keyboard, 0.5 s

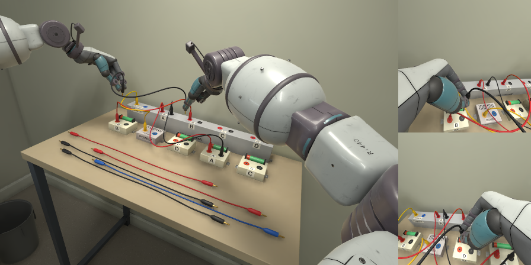R -7 283 716, -54 80 25, 47 4 88, 0, tips 18 48 152, 25 71 156, 9 56 79. L -276 286 835, 57 79 -23, -31 -5 -95, 0, tips 20 -53 153, 24 -77 155, 9 -55 79. Base. Camera 483, 5 48 88, 99 -11 0

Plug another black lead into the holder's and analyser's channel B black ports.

R> thumb 0 -10 4 index -2 11 4 L> thumb 2 0 1 middle 0 -1 -1
